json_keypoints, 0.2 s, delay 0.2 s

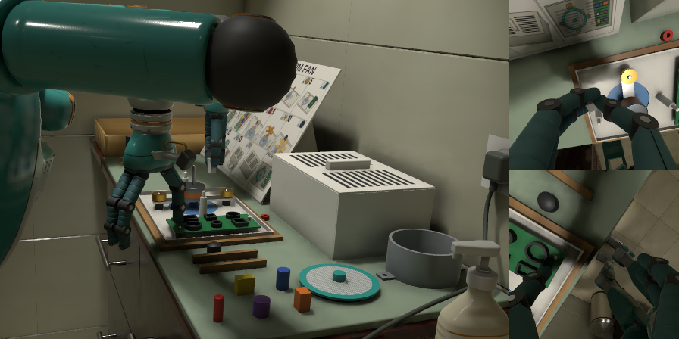R 293 -130 49, 0 0 -100, -82 -58 0, 110, tips 0 -64 145, 12 63 147, -12 63 147. L 462 93 94, 0 0 -100, -27 -96 0, 0, tips 0 8 144, 12 0 143, -12 -12 148. Base. Camera 128 -963 362, 36 90 -25, 93 -35 6
{"right": {"points": [292.8, -129.9, 168.7, 346.1, -91.9, 49.0, 240.1, -167.2, 48.5], "thumb": [0.0, -64.2, 145.4], "index": [11.5, 63.0, 146.7], "middle": [-11.5, 62.9, 147.0]}, "left": {"points": [461.9, 93.1, 214.0, 459.1, 83.6, 94.0, 464.5, 102.9, 94.1], "thumb": [0.0, 8.5, 144.4], "index": [11.5, -0.4, 143.0], "middle": [-11.5, -12.0, 147.8]}, "base": [0.0, 0.0, 0.000]}

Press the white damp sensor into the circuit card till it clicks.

{"right": {"points": [292.5, -129.8, 162.4, 346.0, -91.6, 42.7, 239.8, -167.1, 42.2], "thumb": [0.0, -63.9, 145.2], "index": [11.5, 62.7, 146.6], "middle": [-11.5, 62.7, 146.9]}, "left": {"points": [434.2, -3.7, 228.5, 429.7, -13.4, 108.6, 437.1, 5.2, 108.5], "thumb": [0.0, -2.7, 138.9], "index": [11.5, 2.2, 141.6], "middle": [-11.5, 5.7, 140.2]}, "base": [-0.1, 0.0, 0.000]}
